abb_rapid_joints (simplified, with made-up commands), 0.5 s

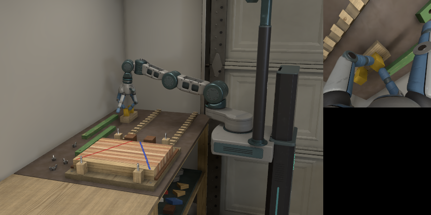R joints 30 -26 72 11 -26 92 18, 763 -91 88, 9 -2 -100, 99 7 9, 21, tips 0 -22 154, 123 0 139, 0 18 152, -122 0 140. Torso joints 582. Base. Camera -253 1741 679, 38 -88 -27, -92 -39 -1
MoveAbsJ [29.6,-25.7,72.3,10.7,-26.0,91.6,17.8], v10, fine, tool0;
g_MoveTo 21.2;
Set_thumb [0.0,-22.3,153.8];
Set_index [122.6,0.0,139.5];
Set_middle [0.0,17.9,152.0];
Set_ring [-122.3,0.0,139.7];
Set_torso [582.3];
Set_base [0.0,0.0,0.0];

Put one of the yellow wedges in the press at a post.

MoveAbsJ [30.1,-26.2,76.7,6.4,-27.2,91.4,18.8], v50, fine, tool0;
g_MoveTo 30.3;
Set_thumb [0.0,-22.3,155.5];
Set_index [122.3,0.0,138.8];
Set_middle [0.0,20.6,154.4];
Set_ring [-121.5,0.0,139.6];
